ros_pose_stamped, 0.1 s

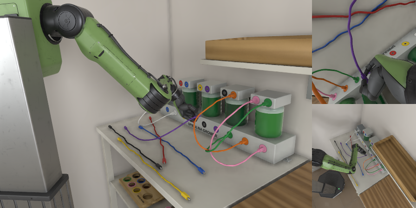R 353 -559 140, -35 -88 -31, 57 6 -82, 3, tips 16 34 107, 18 58 109, 7 45 62, -10 43 56. Base. Camera -668 -520 508, 95 14 -28, 13 -99 -6
pose: {position: {x: 0.3533, y: -0.5592, z: 0.1398}, orientation: {x: 0.357, y: 0.727, z: -0.585, w: 0.045}}
gripper: {position: 0.0027}
thumb: {thumb_x: 0.0164, thumb_y: 0.0340, thumb_z: 0.1069}
index: {index_x: 0.0183, index_y: 0.0580, index_z: 0.1090}
middle: {middle_x: 0.0067, middle_y: 0.0453, middle_z: 0.0623}
ring: {ring_x: -0.0099, ring_y: 0.0432, ring_z: 0.0560}
base: {forward: 0.0000, left: 0.0000, turn_left: 0.000}

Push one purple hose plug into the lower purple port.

pose: {position: {x: 0.3795, y: -0.5886, z: 0.1297}, orientation: {x: 0.293, y: 0.750, z: -0.593, w: 0.034}}
gripper: {position: 0.0000}
thumb: {thumb_x: 0.0203, thumb_y: 0.0580, thumb_z: 0.0892}
index: {index_x: 0.0245, index_y: 0.0332, index_z: 0.0893}
middle: {middle_x: 0.0067, middle_y: 0.0453, middle_z: 0.0624}
ring: {ring_x: -0.0099, ring_y: 0.0438, ring_z: 0.0553}
